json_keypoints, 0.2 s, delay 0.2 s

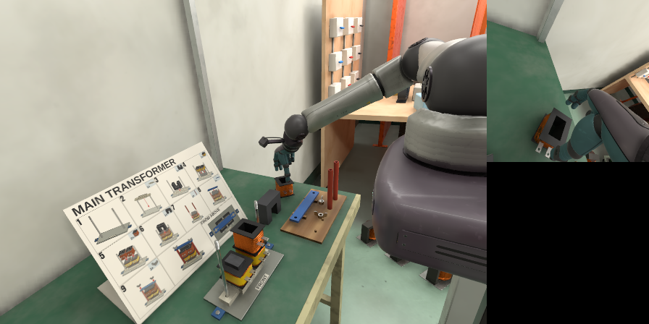R 513 -304 84, 0 0 -100, 72 -70 0, 83, tips 15 -3 125, 24 96 126, 7 96 125, -10 40 66, -22 39 60. Base. Camera 111 461 539, 55 -73 -42, -82 -55 -12
{"arm": {"points": [512.2, -304.5, 203.7, 475.7, -268.4, 83.6, 549.7, -340.6, 83.9], "thumb": [15.1, -2.6, 124.5], "index": [24.0, 95.9, 125.6], "middle": [6.8, 95.8, 125.4], "ring": [-10.0, 40.2, 66.1], "little": [-21.6, 38.7, 59.7]}, "base": [0.0, 0.0, 0.000]}

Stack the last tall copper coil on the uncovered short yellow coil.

{"arm": {"points": [512.7, -304.5, 168.1, 479.4, -271.5, 48.0, 546.9, -337.4, 48.2], "thumb": [15.1, 1.4, 124.5], "index": [24.0, 91.9, 125.6], "middle": [6.8, 90.8, 125.5], "ring": [-10.1, 40.3, 65.8], "little": [-21.2, 39.1, 59.3]}, "base": [0.1, 0.0, 0.000]}
